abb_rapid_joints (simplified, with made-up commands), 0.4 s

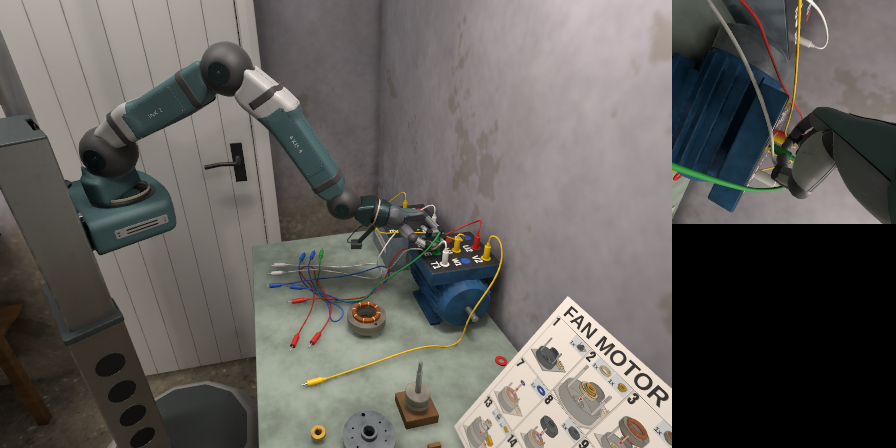R joints 47 55 94 -42 -77, 537 -557 182, 6 -93 -36, 100 7 0, 0, tips 17 37 106, 18 57 108, 6 45 63. Torso joints 754. Base. Camera -112 -967 657, 56 67 -49, 75 -66 -3
MoveAbsJ [47.1,54.7,93.7,-41.7,-76.8], v10, fine, tool0;
g_MoveTo 0.0;
Set_thumb [17.0,37.1,105.6];
Set_index [18.4,57.4,107.7];
Set_middle [6.3,44.9,62.6];
Set_torso [754.5];
Set_base [0.0,0.0,0.0];

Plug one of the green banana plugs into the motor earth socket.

MoveAbsJ [47.2,56.4,92.6,-42.0,-76.8], v30, fine, tool0;
g_MoveTo 0.4;
Set_thumb [20.8,57.9,92.5];
Set_index [23.0,37.6,93.6];
Set_middle [6.3,44.7,62.7];
